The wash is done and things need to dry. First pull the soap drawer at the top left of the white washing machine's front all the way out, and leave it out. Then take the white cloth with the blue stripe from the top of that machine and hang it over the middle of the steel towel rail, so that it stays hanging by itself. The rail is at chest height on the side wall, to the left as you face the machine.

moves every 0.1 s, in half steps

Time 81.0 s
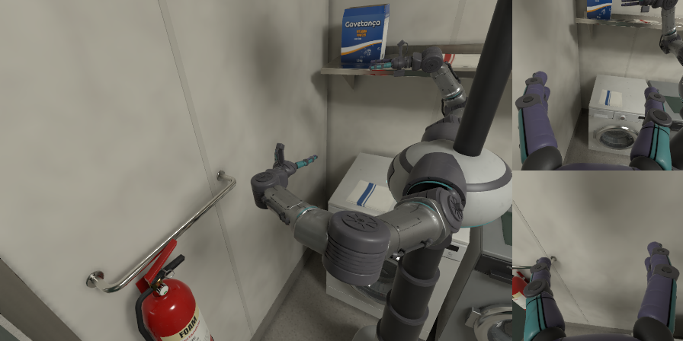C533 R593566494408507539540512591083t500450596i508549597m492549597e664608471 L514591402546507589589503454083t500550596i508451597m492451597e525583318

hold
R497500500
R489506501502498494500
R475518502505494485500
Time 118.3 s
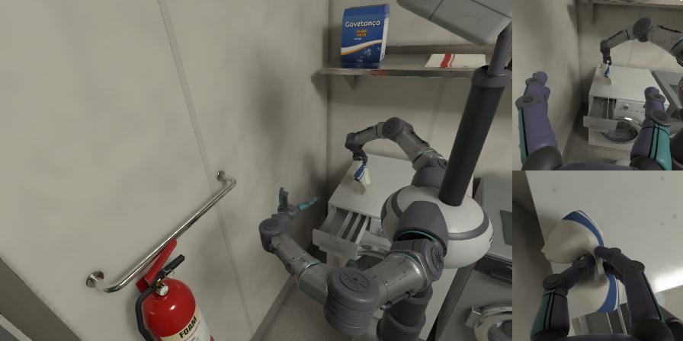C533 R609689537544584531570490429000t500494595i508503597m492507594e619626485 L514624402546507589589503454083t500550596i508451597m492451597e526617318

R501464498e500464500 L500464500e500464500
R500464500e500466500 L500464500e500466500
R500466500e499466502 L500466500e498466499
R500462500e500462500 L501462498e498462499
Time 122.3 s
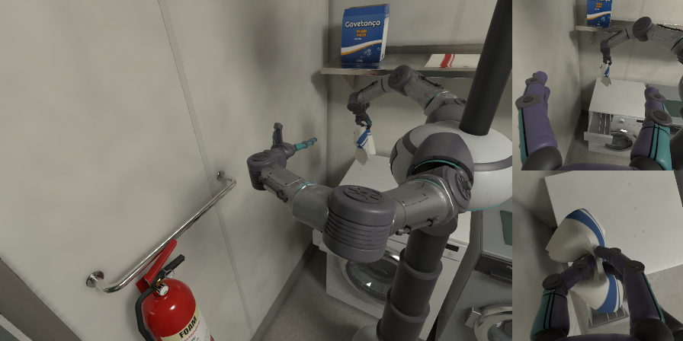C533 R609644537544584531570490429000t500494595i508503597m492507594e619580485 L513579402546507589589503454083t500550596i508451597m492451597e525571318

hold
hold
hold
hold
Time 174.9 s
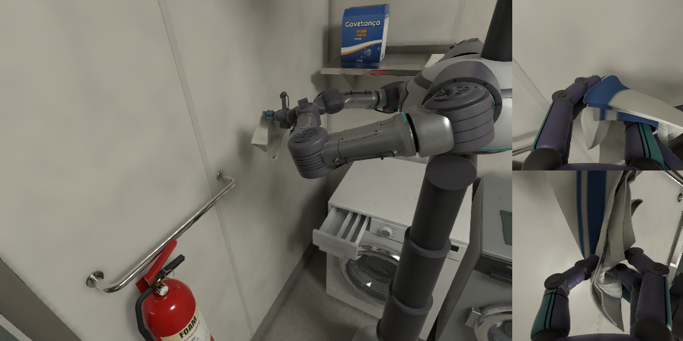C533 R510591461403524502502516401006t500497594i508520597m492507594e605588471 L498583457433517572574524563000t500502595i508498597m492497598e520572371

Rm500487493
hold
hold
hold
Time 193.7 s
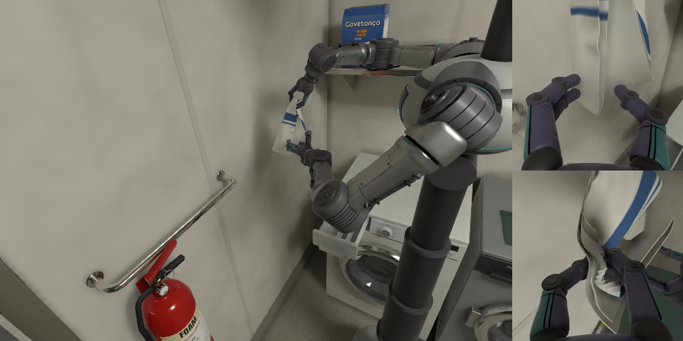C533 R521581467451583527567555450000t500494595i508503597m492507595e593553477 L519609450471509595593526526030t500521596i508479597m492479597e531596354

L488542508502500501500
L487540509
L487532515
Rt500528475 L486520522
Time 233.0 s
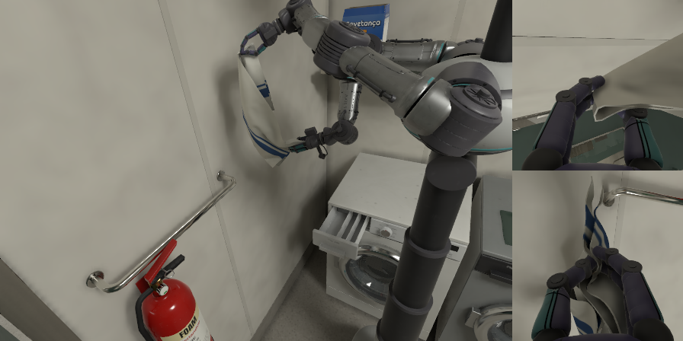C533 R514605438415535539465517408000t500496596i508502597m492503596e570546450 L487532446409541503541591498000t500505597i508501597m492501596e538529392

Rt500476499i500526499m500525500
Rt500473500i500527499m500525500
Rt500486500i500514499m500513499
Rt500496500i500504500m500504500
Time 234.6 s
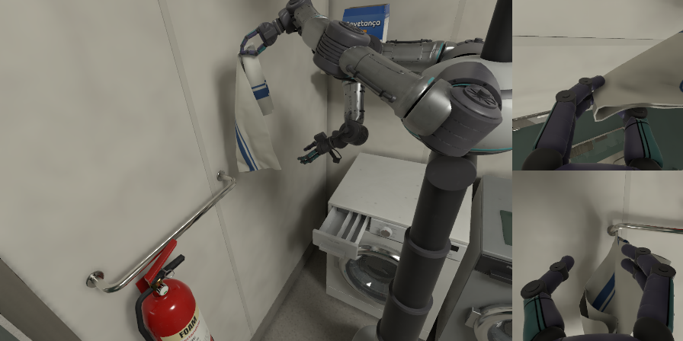C533 R525614437427554541459514410043t500473596i508526597m492527597e571547452 L487531446409540504540591498000t500505597i508501597m492501596e538529392

R549550513489508480500 L484496478500504506500
R549554516489508482500 L472492462502506510500
R550556519489508482500 L459490446504508514500
R550556519490508481500 L451488434504510517500
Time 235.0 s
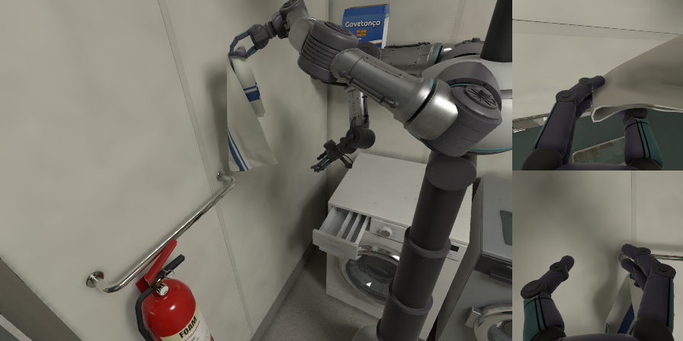C533 R536626441438567540456512411043t500473596i508526597m492527597e573552456 L480530436406532509532595498000t500504597i508501597m492501596e528527381

R550554519492508482500 L445488426504510517500
R545548518492508485500 L444486425504510520500
R538540517492506488500e516524522 L444486425504512520500
R525528511494504492500 L444488430504512520500
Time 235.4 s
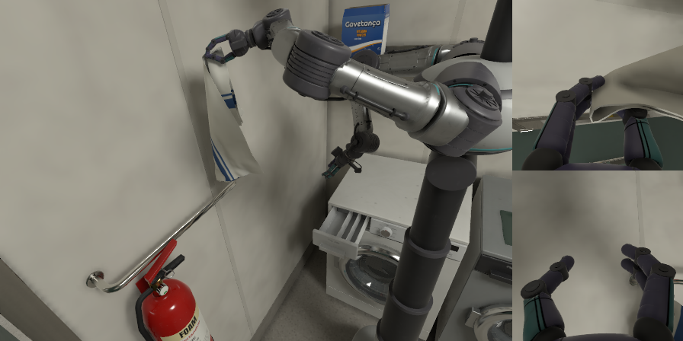C533 R546636445448576539453512413043t500473596i508526597m492527597e575558460 L467527420403518518518598499000t500504597i508501597m492501596e520527361

R516516506497502495500 L443488440503510518500
R509508502 L443492456503508515500
L442494469503508515500e489526470
L443496480503508515500
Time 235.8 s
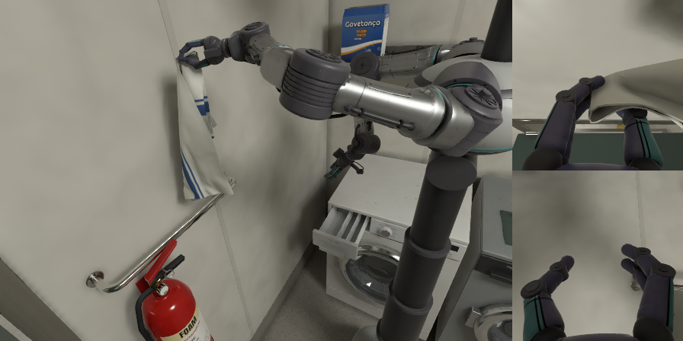C533 R547638445449577538452512413043t500473596i508526597m492527597e576560461 L454525411403506525506600500000t500504597i508501597m492501596e517531350

L445496487504508514500
L445498490504508514500
L445498490502508513500
L445496490502508513500
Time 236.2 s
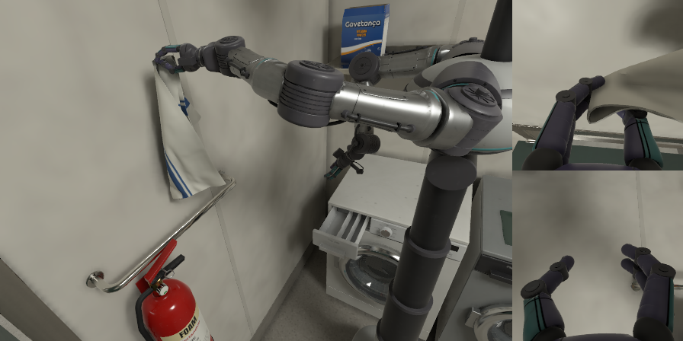C533 R547638445449577538452512413043t500473596i508526597m492527597e576560461 L442524409405495531496600502000t500504597i508501597m492501596e515535351

L444496491504508514500
L448498492504506511500
L457498492502506510500
L468496494501504508500
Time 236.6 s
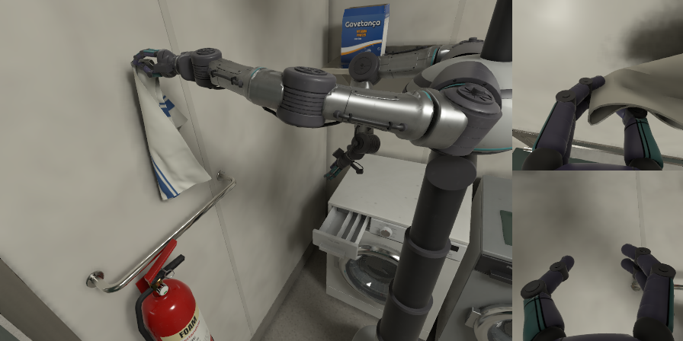C533 R547638445449577538452512413043t500473596i508526597m492527597e576560461 L432524407407488535489599504000t500504597i508501597m492501596e515539358

L480498496500502506500
L491500498
hold
L501498498
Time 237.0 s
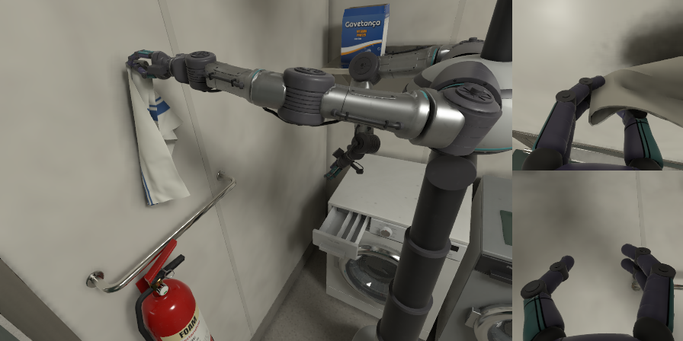C533 R547638445449577538452512413043t500473596i508526597m492527597e576560461 L429524407408485536486599505000t500504597i508501597m492501596e516540363

hold
hold
hold
hold
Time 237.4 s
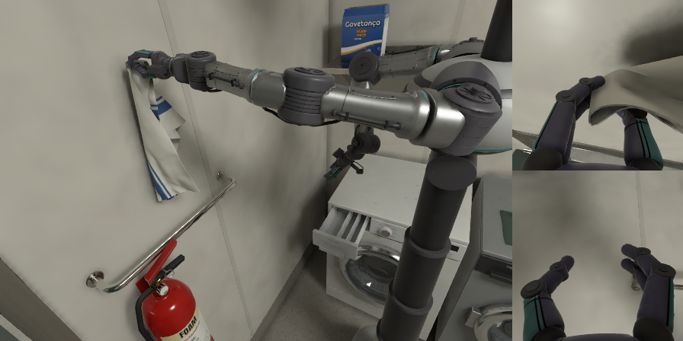C533 R547638445449577538452512413043t500473596i508526597m492527597e576560461 L429524407408485536486599505000t500504597i508501597m492501596e516540363

hold
hold
hold
hold
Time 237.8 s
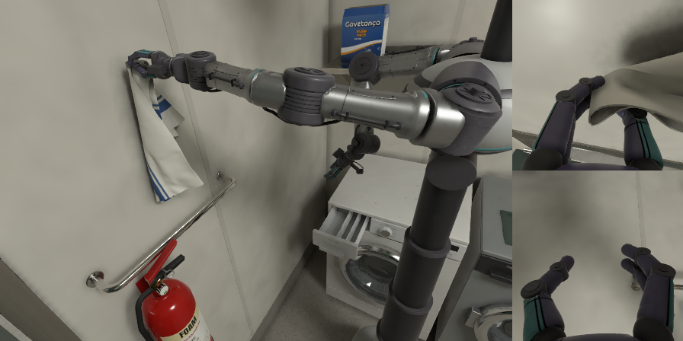C533 R547638445449577538452512413043t500473596i508526597m492527597e576560461 L429524407408485536486599505000t500504597i508501597m492501596e516540363

hold
hold
hold
hold
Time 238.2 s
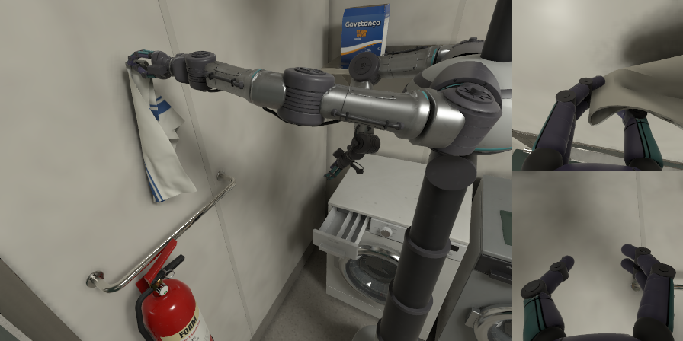C533 R547638445449577538452512413043t500473596i508526597m492527597e576560461 L429524407408485536486599505000t500504597i508501597m492501596e516540363

hold
hold
hold
hold
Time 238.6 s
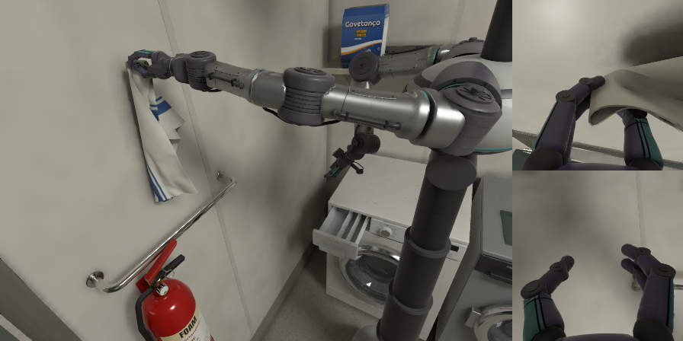C533 R547638445449577538452512413043t500473596i508526597m492527597e576560461 L429524407408485536486599505000t500504597i508501597m492501596e516540363

hold
hold
hold
hold
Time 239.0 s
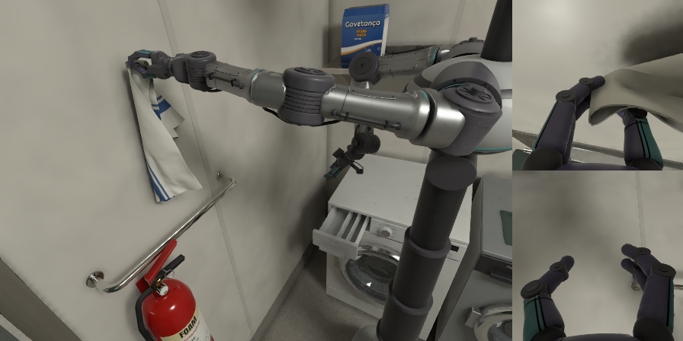C533 R547638445449577538452512413043t500473596i508526597m492527597e576560461 L429524407408485536486599505000t500504597i508501597m492501596e516540363

hold
hold
hold
hold
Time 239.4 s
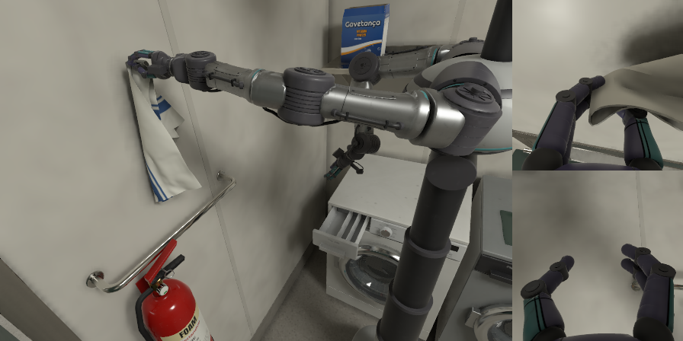C533 R547638445449577538452512413043t500473596i508526597m492527597e576560461 L429524407408485536486599505000t500504597i508501597m492501596e516540363

hold
hold
hold
hold
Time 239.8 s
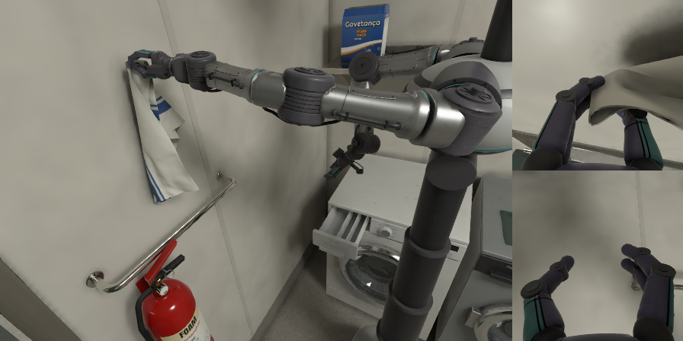C533 R547638445449577538452512413043t500473596i508526597m492527597e576560461 L429524407408485536486599505000t500504597i508501597m492501596e516540363

hold
hold
hold
hold
hold
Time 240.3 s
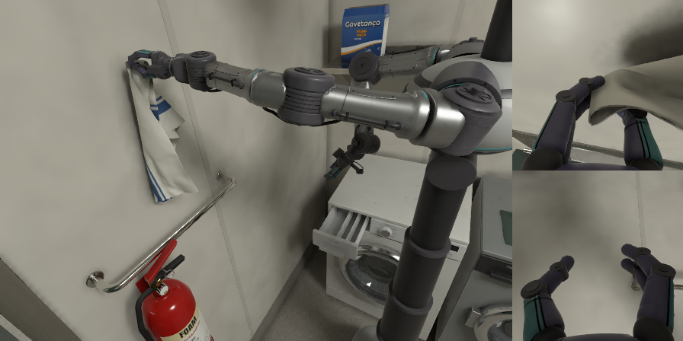C533 R547638445449577538452512413043t500473596i508526597m492527597e576560461 L429524407408485536486599505000t500504597i508501597m492501596e516540363

hold
hold
hold
hold
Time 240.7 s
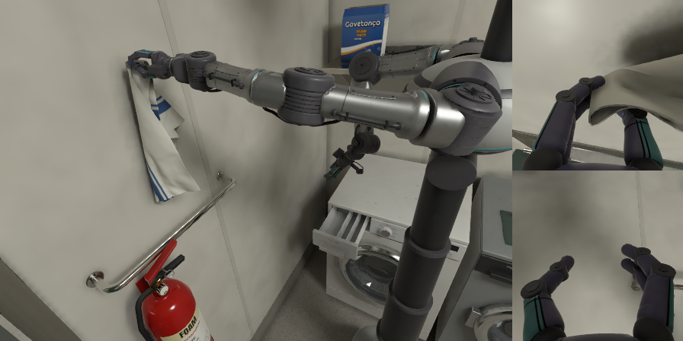C533 R547638445449577538452512413043t500473596i508526597m492527597e576560461 L429524407408485536486599505000t500504597i508501597m492501596e516540363

hold
hold
L501500498496502502500
L503500500489502504500
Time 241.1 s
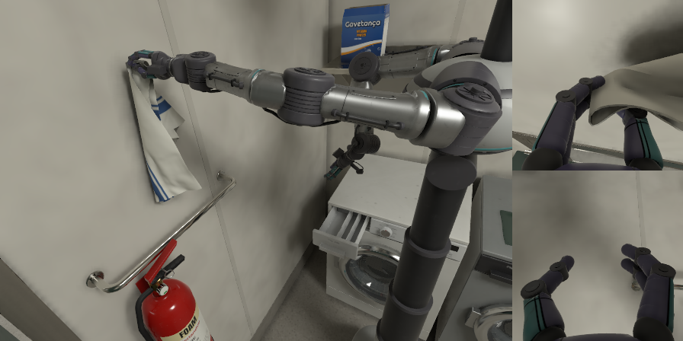C533 R547638445449577538452512413043t500473596i508526597m492527597e576560461 L429524407408486537485599502000t500504597i508501597m492501596e515540362

L506500500482500506500
L508502499474500506500
L508504499469500508500
L508502499467502508500
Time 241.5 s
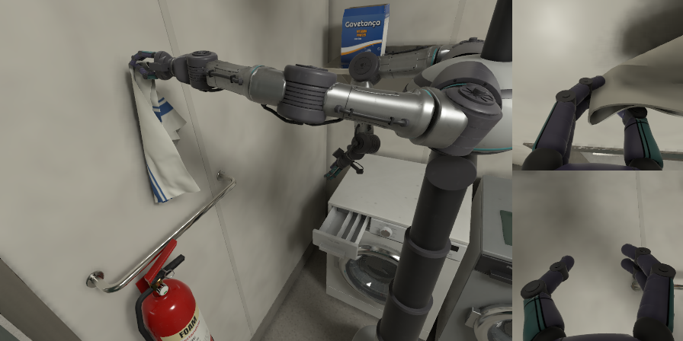C533 R547638445449577538452512413043t500473596i508526597m492527597e576560461 L431525407409489540480596482000t500504597i508501597m492501596e515538359

L510502498465502510500
L510504498465502510500
L508504499467500508500
L508502499467500508500
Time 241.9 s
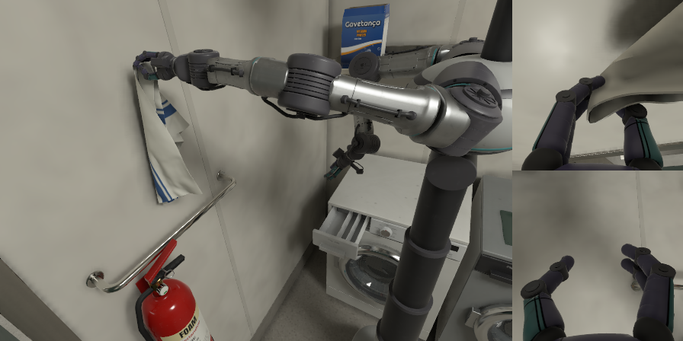C533 R547638445449577538452512413043t500473596i508526597m492527597e576560461 L433526407410494543474587458000t500504597i508501597m492501596e516534356

L507504501467502508500
L506504502467502508500
L502504504465500510500
L499504504465500510500t500467468
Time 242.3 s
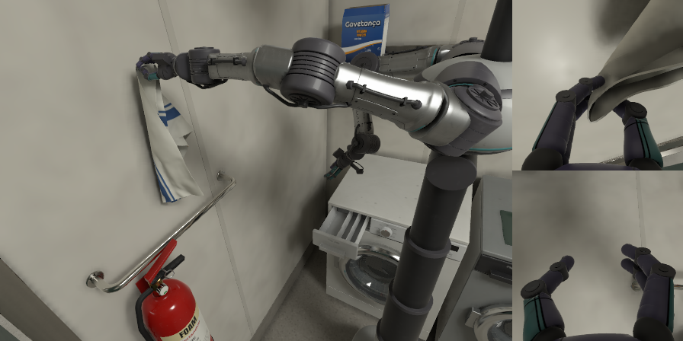C533 R547638445449577538452512413043t500473596i508526597m492527597e576560461 L433527407410499544468571437000t500504596i508501597m492501596e518530357

L499504504467502508500
L499504504467502508500
L499504504467502508500
L499506504467500508500
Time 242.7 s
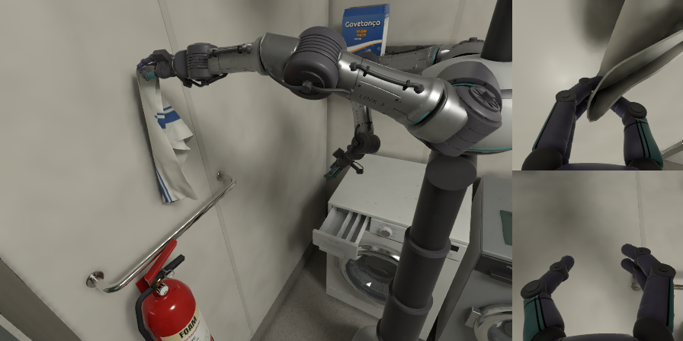C533 R547638445449577538452512413043t500473596i508526597m492527597e576560461 L433528408411505545464551422000t500504596i508501597m492501596e520528363

L499504504468500509500
L499502504469500508500
L499502502476500506500
L500500500486500504500
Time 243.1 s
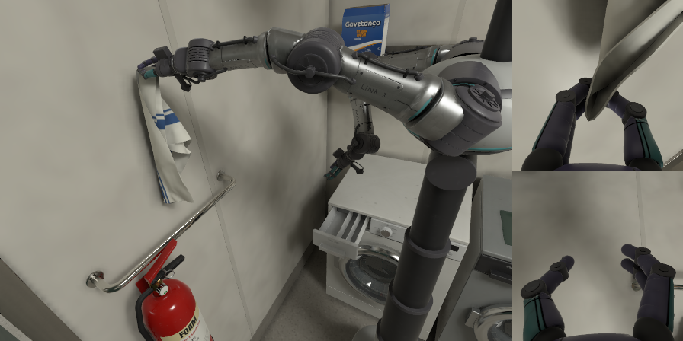C533 R547638445449577538452512413043t500473596i508526597m492527597e576560461 L432529409411509544461533414000t500503596i508501597m492501596e522528368

R500500500 L500500500493500502500
hold
hold
L501500498
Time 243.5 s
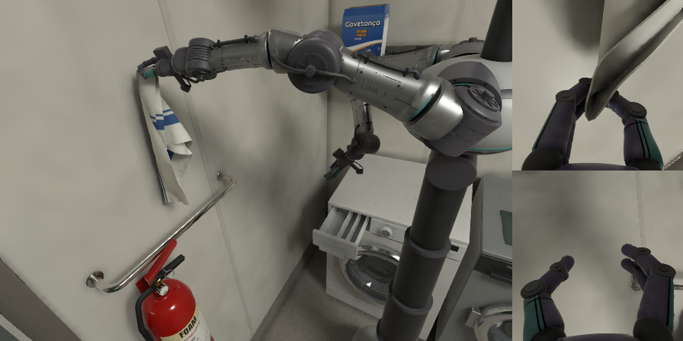C533 R547638445449577538452512413043t500473596i508526597m492527597e576560461 L432529409411510544461531413000t500503596i508501597m492501596e522528369

hold
hold
hold
hold
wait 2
